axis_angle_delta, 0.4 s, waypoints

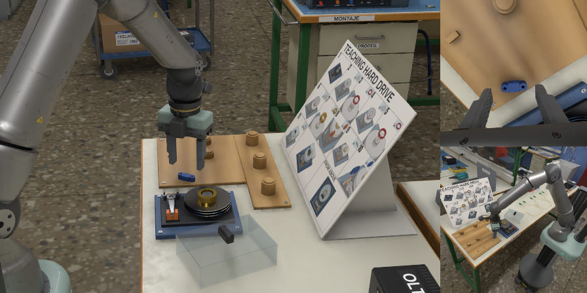R 433 -328 46, 0 0 -100, -50 -87 0, 57. Camera -778 -271 712, 88 -10 -46, -11 -99 0

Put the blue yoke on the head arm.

position: 0.0 0.0 -3.1; rotation: -0.18 -0.17 -0.97 0.1
